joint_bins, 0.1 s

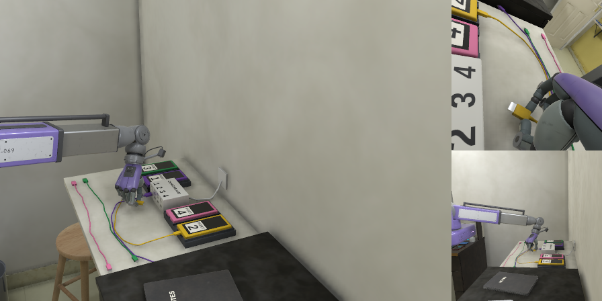R joints -21 78 174 -19 -106 151, 608 140 15, 9 1 -100, -63 -78 -7, 0, tips 18 35 104, 20 60 104, 7 33 70, -8 28 65, -17 31 56. Torso joints 704. Base. Camera 263 -1152 781, 42 82 -39, 89 -45 3

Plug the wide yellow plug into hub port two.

127 128 122 124 135 118 0 128 128 128 128 128 128 128 128 128 128 128 128 128 128 128 128 128 128 128
